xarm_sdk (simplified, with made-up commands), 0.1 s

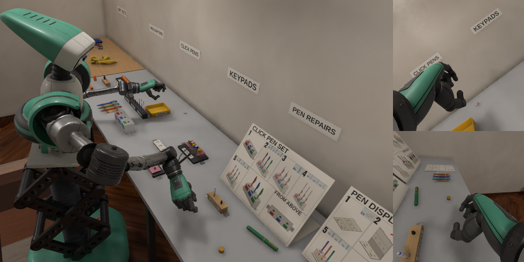R 492 -418 85, 49 -19 -85, -22 -97 9, 19, tips 17 23 106, 17 70 108, 6 43 74, -10 41 66, -21 39 60. L 520 362 171, 75 0 -66, -66 1 -75, 16, tips 17 -25 106, 17 -68 108, 7 -44 74, -10 -40 66, -21 -39 59. Base. Camera 223 -1138 919, 27 79 -54, 95 -29 6
right.set_servo_cartesian([491.7, -417.7, 85.3, 173.9, -31.1, -9.7])
right.set_gripper_position(167)
right.move_thumb(16.7, 23.1, 106.4)
right.move_index(17.2, 70.5, 107.7)
right.move_middle(6.4, 43.4, 74.3)
right.move_ring(-9.7, 40.7, 66.2)
right.move_little(-21.4, 39.3, 59.8)
left.set_servo_cartesian([519.8, 361.6, 171.5, -131.2, 0.5, -90.2])
left.set_gripper_position(140)
left.move_thumb(16.7, -25.3, 106.3)
left.move_index(17.3, -68.3, 107.5)
left.move_middle(6.7, -43.9, 73.6)
left.move_ring(-9.7, -40.0, 65.9)
left.move_little(-21.1, -39.4, 59.2)
base.move(0.0, 0.0, 0.0)

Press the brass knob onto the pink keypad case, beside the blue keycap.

right.set_servo_cartesian([509.4, -471.1, 71.0, 172.0, -17.8, -0.9])
right.set_gripper_position(170)
right.move_thumb(17.4, 22.8, 106.8)
right.move_index(17.2, 70.6, 107.8)
right.move_middle(6.5, 43.5, 74.4)
right.move_little(-21.2, 39.3, 59.9)
left.set_servo_cartesian([519.7, 361.6, 171.2, -131.2, 0.5, -90.2])
left.set_gripper_position(139)
left.move_thumb(16.7, -25.1, 106.3)
left.move_index(17.3, -68.4, 107.6)
left.move_middle(6.7, -43.9, 73.7)
left.move_ring(-9.8, -39.9, 65.9)
left.move_little(-21.7, -39.4, 58.5)
base.move(-0.1, 0.1, 0.0)
